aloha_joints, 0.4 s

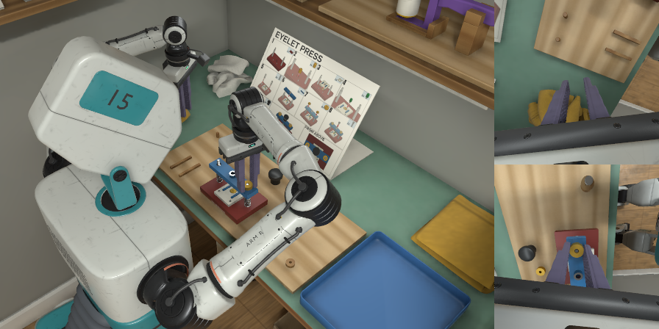R joints 123 15 -97 93 -59 90 -2, 397 -13 117, 0 1 -100, -98 20 0, 25. L joints 120 58 -98 92 107 -107 -25, 454 343 126, 0 0 -100, -87 -50 0, 28. Torso joints 228. Base. Camera -177 -689 1031, 47 55 -69, 76 -65 -1
[2.099, 1.005, -1.715, 1.599, 1.866, -1.864, -0.434, 0.22, 2.140, 0.261, -1.696, 1.626, -1.024, 1.567, -0.033, 0.20, 0.228, 0.000, 0.000, 0.000]

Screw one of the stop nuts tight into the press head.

[2.100, 1.003, -1.715, 1.598, 1.866, -1.865, -0.434, 0.22, 2.254, 0.240, -1.836, 1.623, -0.908, 1.475, 0.765, 0.00, 0.228, 0.000, 0.000, 0.000]
